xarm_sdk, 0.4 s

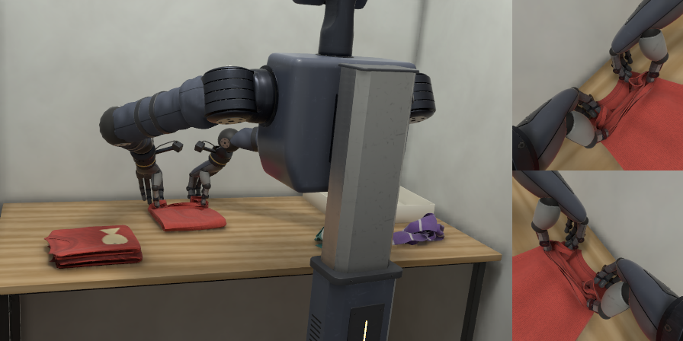R 658 66 39, -18 9 -98, 93 35 -13, 32, tips 15 23 124, 21 70 126, 4 70 125, -14 74 123, -29 73 110. L 663 194 39, -18 -10 -98, -92 38 13, 32, tips 15 -22 125, 21 -70 126, 4 -69 125, -14 -74 124, -29 -72 110. Base. Camera -1074 692 610, 88 -41 -24, -41 -91 7
right.set_servo_cartesian([658.3, 65.9, 38.9, -172.3, -8.6, 109.8])
right.set_gripper_position(284)
right.move_thumb(15.4, 23.0, 124.4)
right.move_index(20.9, 70.2, 126.2)
right.move_middle(3.8, 69.9, 125.1)
right.move_ring(-13.7, 74.3, 123.4)
right.move_little(-28.6, 73.1, 110.3)
left.set_servo_cartesian([663.1, 193.8, 39.3, 172.4, -9.0, -111.4])
left.set_gripper_position(282)
left.move_thumb(15.4, -22.4, 124.8)
left.move_index(21.1, -69.8, 126.3)
left.move_middle(4.0, -68.8, 125.5)
left.move_ring(-14.3, -74.1, 123.5)
left.move_little(-28.9, -72.5, 110.4)
base.move(0.0, 0.0, 0.0)

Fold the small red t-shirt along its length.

right.set_servo_cartesian([668.1, 66.9, 38.5, -177.8, -8.8, 110.6])
right.set_gripper_position(400)
right.move_thumb(15.3, 16.5, 124.2)
right.move_index(20.9, 77.1, 125.7)
right.move_middle(3.7, 76.1, 125.7)
right.move_ring(-12.9, 77.0, 121.9)
right.move_little(-27.2, 78.5, 109.6)
left.set_servo_cartesian([673.0, 192.6, 39.4, 178.0, -9.2, -112.3])
left.set_gripper_position(390)
left.move_thumb(15.4, -16.5, 124.4)
left.move_index(21.0, -76.7, 125.5)
left.move_middle(3.9, -76.1, 125.5)
left.move_ring(-12.5, -77.1, 121.8)
left.move_little(-28.0, -77.9, 109.4)
base.move(0.1, 0.0, 0.0)
